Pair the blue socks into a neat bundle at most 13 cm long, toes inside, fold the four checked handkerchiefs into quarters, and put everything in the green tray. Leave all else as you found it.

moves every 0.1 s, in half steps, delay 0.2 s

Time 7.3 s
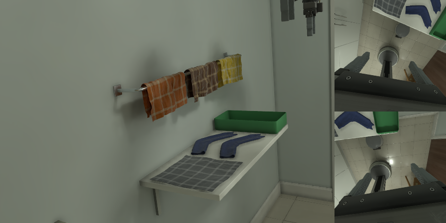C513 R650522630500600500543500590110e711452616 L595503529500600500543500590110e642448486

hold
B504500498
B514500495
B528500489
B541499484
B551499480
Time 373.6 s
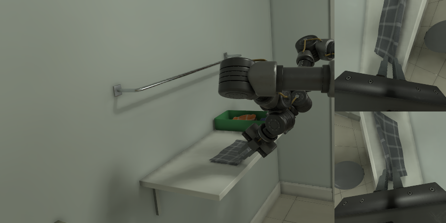C513 R584617599422563502442428538013e655538653 L558617558449567553557573463014e548535493

R488480499489516487500e462438460 L488490486499502492500
R487476501487520483505e463426453 L486486485497502490507
R489472502485522479500e470432456 L487482483497504488500
R489472502484524478506e478442462 L487480483497504488503
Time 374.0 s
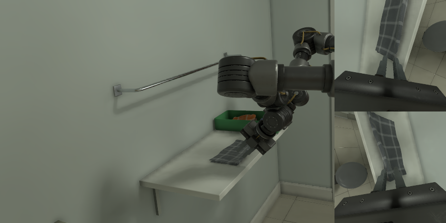C513 R582613599428569505441435548026e649526646 L556615556453571553561569461021e546534483

R487474501483526480500e481450464 L486482482497504488500
R486478499484526478506 L487484483497504488500
R487480498484524478500 L487484483498504486500
R488484496483524480506 L487484483496502485505
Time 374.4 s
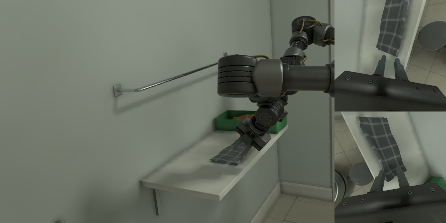C513 R579608599440580507442451565038e645516639 L553611552461576552565563458024e545532471

R488490496483524480500 L488486486495502486500e502484460
R486496495484526481503 L489486487497504488500e503486465
R485500497487528483500 L488486486498504489500e504488464
R485500494489532487500 L488486486498502489504
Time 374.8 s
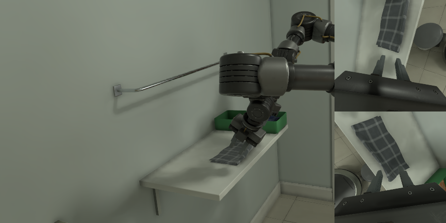C513 R577606598452588507448466578047e644513635 L551609550469580551570556455029e545530464

R485500494491532489500 L488486486500502490500
R485502497490532490505 L489484487499502492500
R485502497490532490500 L491486489499502492500
R485502494491534489500 L491484489498502489500
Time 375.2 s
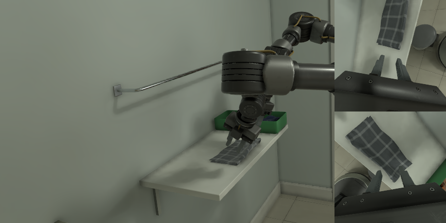C513 R573606597463593509466478591052e638513629 L548605546477583551573550453033e546528455

R483502493493534490500e476502465 L489486487498502489500
R483502490491532491504 L489486487499502492503
R483502493490532490500 L491488489499502492500
R484504491491532489500 L491486491498500489500
